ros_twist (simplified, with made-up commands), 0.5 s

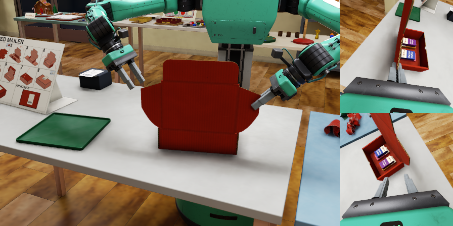R 669 -326 209, 16 59 -79, 92 -38 -11, 45. L 727 63 181, 0 -71 -70, -100 -2 2, 3. Base. Camera 1733 -21 567, -91 -16 -39, -18 98 0

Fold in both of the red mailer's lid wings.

right_twist: {linear: {x: 0.121, y: 0.013, z: 0.013}, angular: {x: 0.22, y: -0.19, z: 0.70}}
right_gripper: {position: 0.045}
left_twist: {linear: {x: 0.001, y: 0.001, z: -0.001}, angular: {x: 0.00, y: 0.00, z: 0.00}}
left_gripper: {position: 0.005}
cmd_vel: {linear: {x: 0.000, y: 0.000}, angular: {z: 0.000}}
